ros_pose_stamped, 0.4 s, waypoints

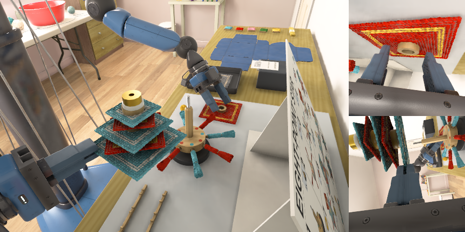R 428 -290 207, 49 87 0, 0 0 -100, 3. L 586 156 35, 62 -35 -71, 49 87 0, 54. Base. Camera 664 -502 473, -28 75 -59, 95 31 -6
right_pose: {position: {x: 0.4284, y: -0.2897, z: 0.2073}, orientation: {x: -0.684, y: 0.178, z: -0.179, w: 0.684}}
right_gripper: {position: 0.0027}
left_pose: {position: {x: 0.5860, y: 0.1562, z: 0.0354}, orientation: {x: 0.234, y: 0.894, z: -0.097, w: 0.370}}
left_gripper: {position: 0.0539}
base: {forward: 0.0000, left: 0.0000, turn_left: 0.000}

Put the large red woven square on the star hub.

right_pose: {position: {x: 0.4279, y: -0.2897, z: 0.2078}, orientation: {x: -0.683, y: 0.176, z: -0.182, w: 0.685}}
right_gripper: {position: 0.0003}
left_pose: {position: {x: 0.5886, y: 0.1548, z: 0.0334}, orientation: {x: 0.230, y: 0.895, z: -0.095, w: 0.371}}
left_gripper: {position: 0.0139}
base: {forward: -0.0003, left: -0.0002, turn_left: 0.000}
